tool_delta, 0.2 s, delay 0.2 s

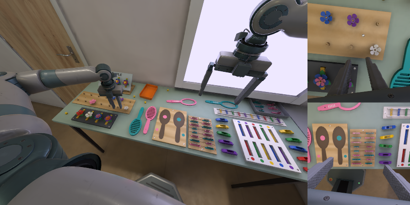R 268 297 306, 0 100 0, 93 0 -36, 128. L -249 535 452, 0 100 0, 100 0 2, 36. Base. Camera 592, 0 74 67, 100 0 0

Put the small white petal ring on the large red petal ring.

R500500500500500500500 L520550500499501503500 B500500500
